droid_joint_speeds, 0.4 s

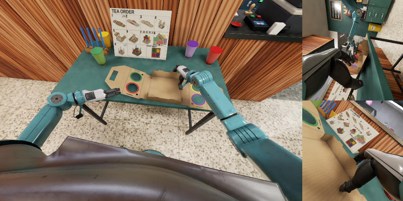R joints 45 15 -41 78 24 -42 11, 644 -63 33, 30 15 -94, 84 43 34, 83, tips 15 -2 125, 21 96 125, 4 96 125. L joints -16 38 15 113 112 -51 -112, 416 280 74, 70 -31 -65, -9 86 -50, 62, tips 15 -9 124, 21 -86 125, 4 -86 125. Torso joints 274. Base. Camera 146 13 532, 50 10 -86, 20 -98 0

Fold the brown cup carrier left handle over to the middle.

[0.00, 0.00, 0.00, 0.01, 0.00, 0.00, 0.00, 0.13, 0.003, -0.001, 0.000, 0.000, 0.000, 0.000, 0.000, 0.000, 0.000, 0.50, -0.01, -0.24, -0.42, 0.02, -0.16, -0.18, 0.35, 0.000, 0.000, 0.000, 0.000, 0.000, 0.000, 0.000, 0.000, 0.000, 0.000, 0.000, 0.000, 0.000]
